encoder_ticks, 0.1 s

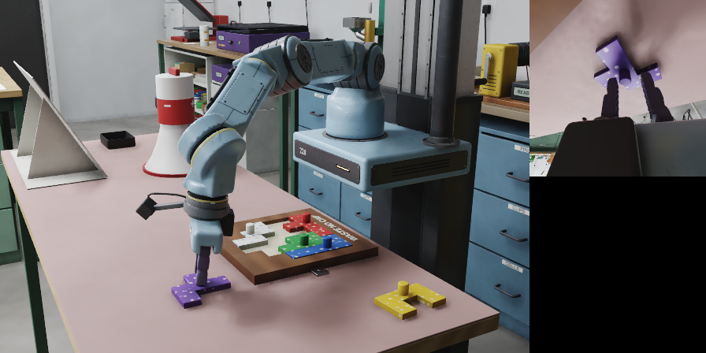R joints -32 79 21 34 -51 77 -136, 654 432 36, 13 -3 -99, 32 95 1, 30. Torso joints 497. Base. Camera 963 1261 446, -43 -85 -29, -89 46 -1
1683,2949,2291,2439,1463,2925,506,30,497,0,0,2048

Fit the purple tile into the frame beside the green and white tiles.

1683,2956,2291,2435,1464,2919,509,30,497,0,0,2048
